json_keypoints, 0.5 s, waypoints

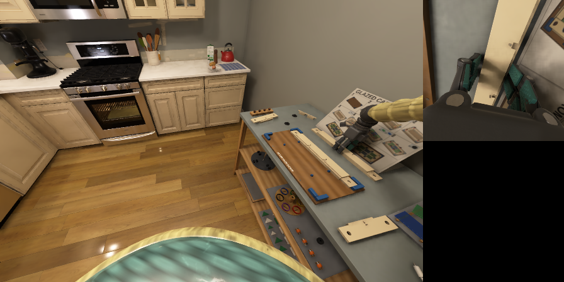R 924 -518 24, 0 0 -100, 54 -84 0, 59. Base. Camera 129 26 618, 69 23 -68, 32 -95 0
{"arm": {"points": [924.6, -518.0, 143.7, 903.1, -484.8, 23.8, 945.8, -551.1, 23.7]}, "base": [0.0, 0.0, 0.000]}

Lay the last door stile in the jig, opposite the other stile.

{"arm": {"points": [925.4, -518.2, 143.7, 908.3, -492.8, 23.9, 940.5, -543.1, 23.6]}, "base": [0.0, 0.0, 0.001]}
